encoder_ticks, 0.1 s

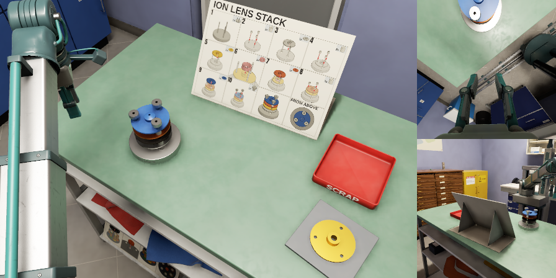R joints -42 110 152 152 0 -110 81, 582 482 234, -1 0 -100, -62 -78 0, 36. Torso joints 574. Camera 273 -124 845, 50 36 -78, 55 -83 -3
1569,3296,152,152,2052,798,2968,36,574

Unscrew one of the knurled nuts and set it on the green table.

1612,3281,159,159,2047,817,3117,36,574
